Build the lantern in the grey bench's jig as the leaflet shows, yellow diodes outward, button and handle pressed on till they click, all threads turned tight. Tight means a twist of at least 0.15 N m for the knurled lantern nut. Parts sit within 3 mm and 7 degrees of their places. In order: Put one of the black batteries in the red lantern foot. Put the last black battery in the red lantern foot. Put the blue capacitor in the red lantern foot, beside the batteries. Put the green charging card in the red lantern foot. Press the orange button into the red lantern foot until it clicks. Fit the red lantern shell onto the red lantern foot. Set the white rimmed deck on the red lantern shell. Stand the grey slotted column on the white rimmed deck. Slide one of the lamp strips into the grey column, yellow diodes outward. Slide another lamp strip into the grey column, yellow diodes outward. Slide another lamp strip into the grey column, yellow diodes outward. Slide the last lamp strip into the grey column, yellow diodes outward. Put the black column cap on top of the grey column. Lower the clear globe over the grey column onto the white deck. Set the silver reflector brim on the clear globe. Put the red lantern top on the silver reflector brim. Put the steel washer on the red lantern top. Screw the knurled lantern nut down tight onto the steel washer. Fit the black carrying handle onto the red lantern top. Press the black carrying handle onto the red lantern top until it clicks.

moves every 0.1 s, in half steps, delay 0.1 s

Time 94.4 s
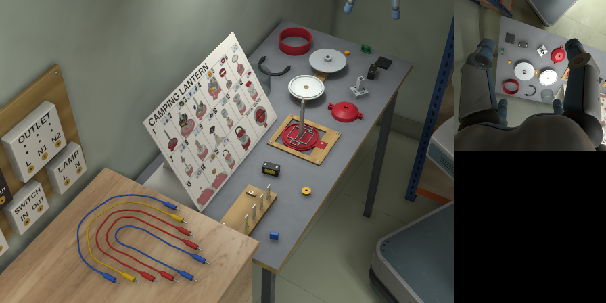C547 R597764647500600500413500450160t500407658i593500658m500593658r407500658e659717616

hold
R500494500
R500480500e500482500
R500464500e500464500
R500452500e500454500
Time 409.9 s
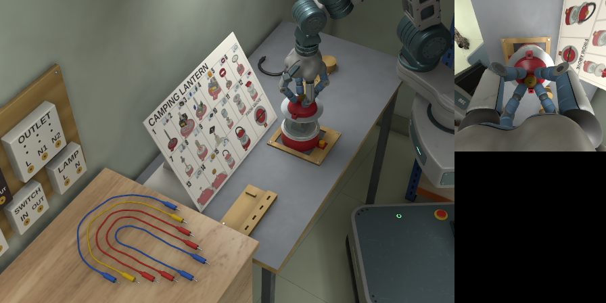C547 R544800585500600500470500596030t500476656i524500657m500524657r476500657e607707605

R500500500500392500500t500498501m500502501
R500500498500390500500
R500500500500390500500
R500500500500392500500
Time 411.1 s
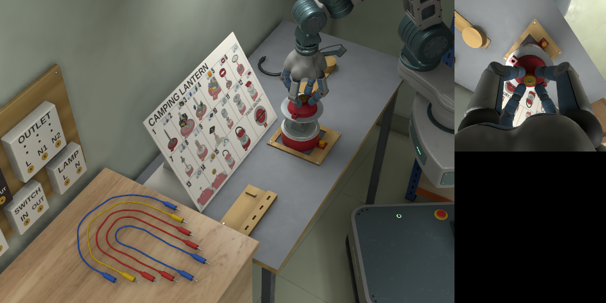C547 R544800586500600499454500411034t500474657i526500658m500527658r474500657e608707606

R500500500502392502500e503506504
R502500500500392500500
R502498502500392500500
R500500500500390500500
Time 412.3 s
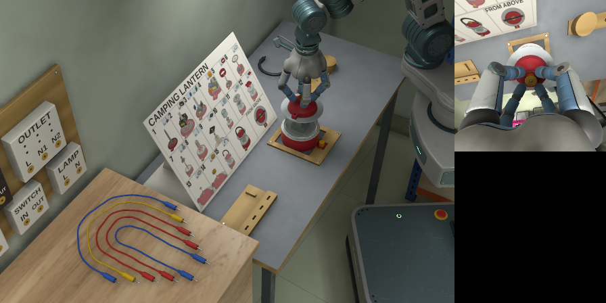C547 R544800585500600500600500506034t500474658i526500658m500527658r474500657e608708606

hold
hold
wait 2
R500502500
hold
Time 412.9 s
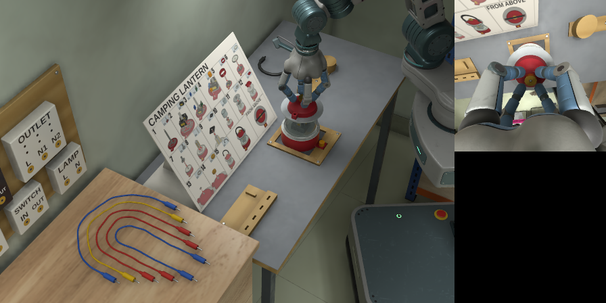C547 R544800586500600500600500507034t500474658i526500658m500527658r474500657e608708607

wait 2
Rt500505500i494500500m500494500r505500500
hold
Rt500505500i494500500m500494500r505500500
Rt500505500i495500500m500495500r505500500
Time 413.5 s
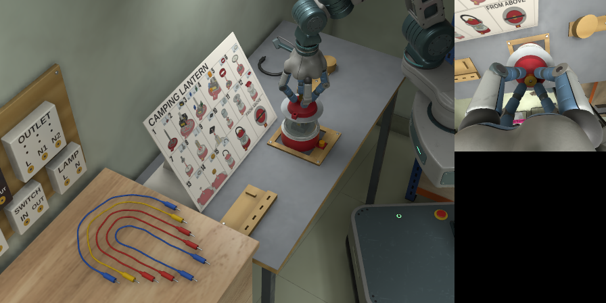C547 R544800586500600500600500507027t500477658i523500658m500523658r477500657e608708606

Rt500504498i493500496m500493496r506500497
Rt500508495i485500492m500486492r513500493
Rt500509495i483500491m500484491r515500492
hold
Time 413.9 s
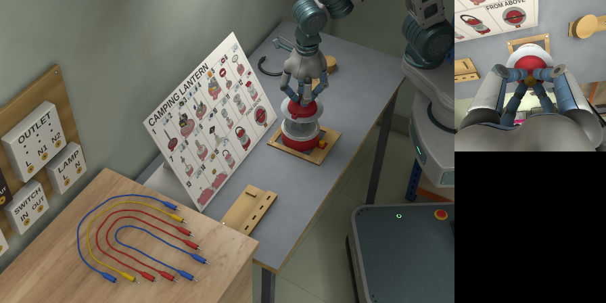C547 R544801586500600500600500507020t500480657i520500657m500520657r481500657e608708606

R500498500500508502500t500509496i483500491m500484492r515500492
R500500500500524500500
R500500500500550500500t500509495m500483491
R500500500500580500500i483500491
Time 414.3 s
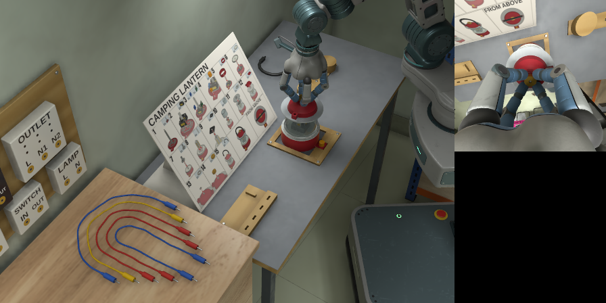C547 R544801586500600500600500499019t500481656i519500657m500519657r481500656e608708606

R500500500500602500500t500511494i480500489m500481490r518500490e502504502
R500500500500608500500t500513493i478500487m500479488r520500488
R500498500500608500500t500514493i475500485m500476486r522500487
R500498498500608500500
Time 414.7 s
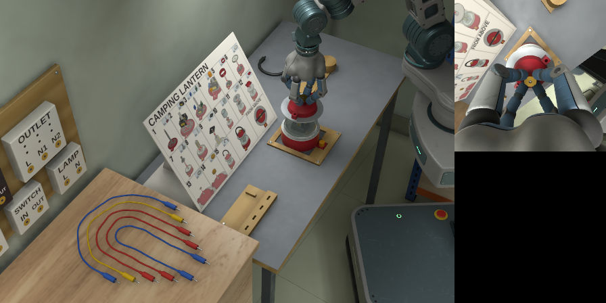C547 R544801586500600500578500438019t500481656i519500657m500519657r482500656e608708606

R500498498500608500500
R500498500498608500500r522500487
R500498500498610500500
R500498500500610500500
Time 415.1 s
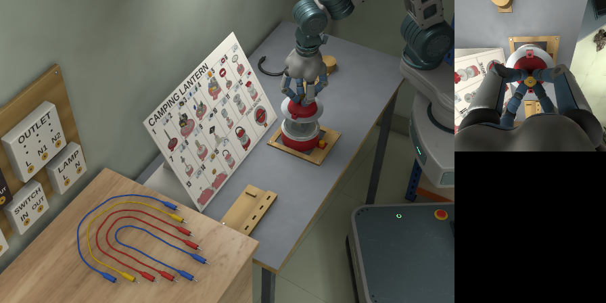C547 R544801586500600500511500401018t500481656i519500657m500519656r482500656e608708606

R500498498500608498500
R500498498500608500500e500504502
R500498500500608500500
R502498502498608500500
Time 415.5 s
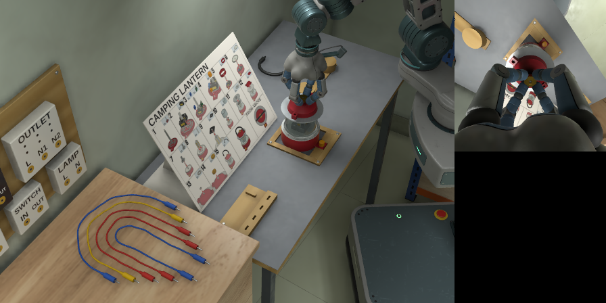C547 R544801586500600500437500422018t500481656i519500657m500519656r482500656e608708606

R500498500498608500500
R500498500500608500500
R500498500500610500500
R500498498498610500500
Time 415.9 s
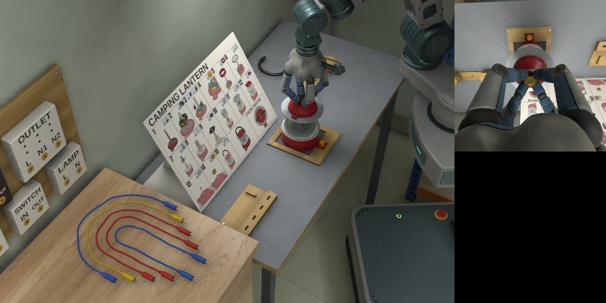C547 R544801586500600500401500489018t500481656i519500657m500519656r482500656e608708606

R500498498498608500500
R500498500500608500500
R500498500500608500500
R500498500500608500500
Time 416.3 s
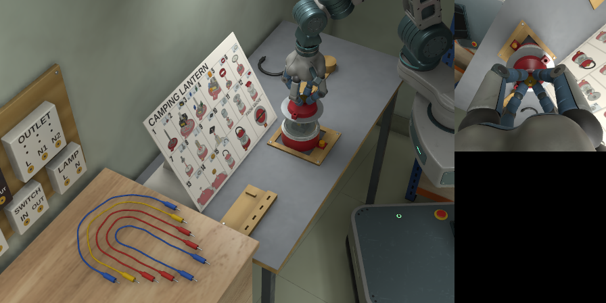C547 R544801586500600500423500563018t500481656i519500657m500519656r482500656e607707606

R500498500498608500500e501502504
R500498500498608500500
R502498500500610500500
R500498498500610500500
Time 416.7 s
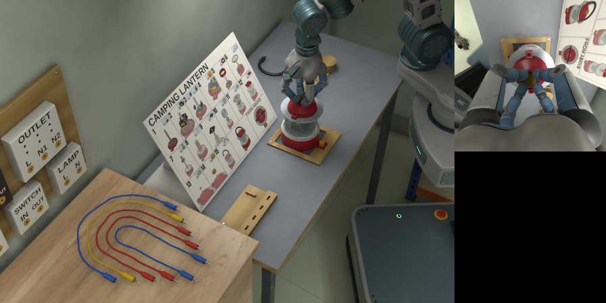C547 R544801586500600500490500600018t500481656i519500657m500519656r482500656e607707606

R500498498500608500500
R500498502498608500500
R500498500500594500500
R500498500500568500500
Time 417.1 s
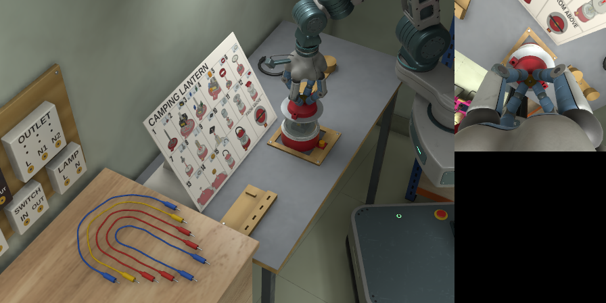C547 R544801586500600500564500577018t500481656i519500657m500519656r482500656e607706605

R500498500500538500500
R500498500500516500500
Rt500511495i479500488m501480489r519500489
Rt500508497i483499491m501484492r515499492
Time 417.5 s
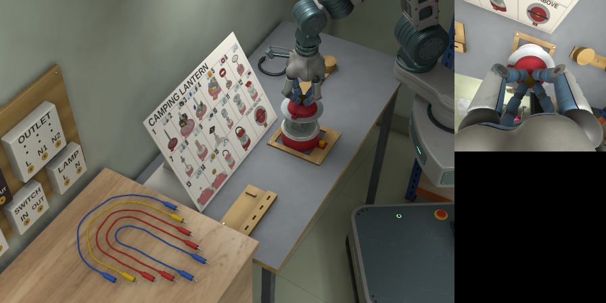C547 R544801586500600500586500552018t500481656i519500657m500519656r482500656e607706605

Rt500508496
Rt500509496
hold
R500498500500490500500t500504498i491500496m500492496r508500496
R500498500500476500500t500499500i499500500m500499500r501500500
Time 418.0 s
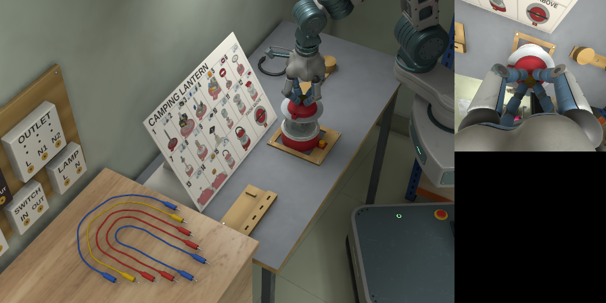C547 R544801586500600500585500552019t500481656i519500657m500519657r481500656e607706605

R500498500500450500500t500498500i502500500m500502500r498500500
R500498500500420500500t500496500i504500500m500504500r496500500
R500498500500398500500
R500500500500392500500t500498500e503506507
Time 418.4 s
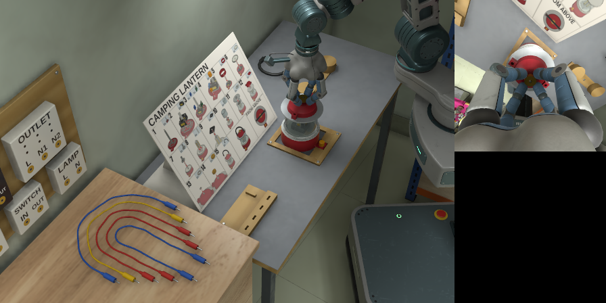C547 R544801586500600500555500584025t500478656i522500657m500522657r478500656e607706605

R500500500500392500500t500499500i502500500m500502500r498500500
R502500502500392500500t500498501i502500500m500503500r498500501
R500500498500390500500i502500500r497500501
R500500498500390500500t500498501i502500500
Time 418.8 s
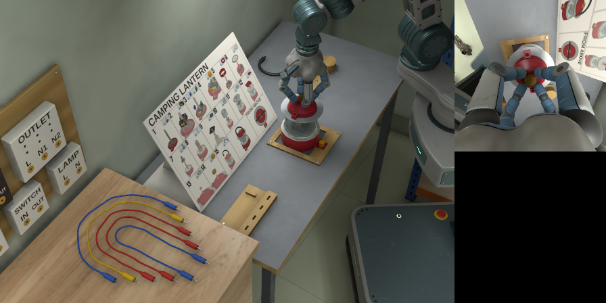C547 R544801586500600500479500598030t500475657i525500657m500525657r476500657e608707606

R500500500500392500500
R500500502500392500500
R500500500500392500500
R500500500500392500500
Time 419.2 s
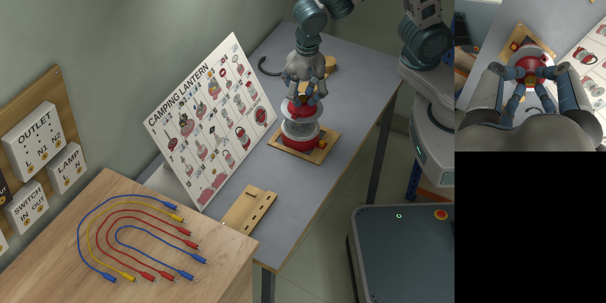C547 R544801586500600500416500554033t500474657i526500657m500526657r474500657e608707606

R500500500502392500500
R500500500502392500500
R500500498500392500500
R500500500500392500500
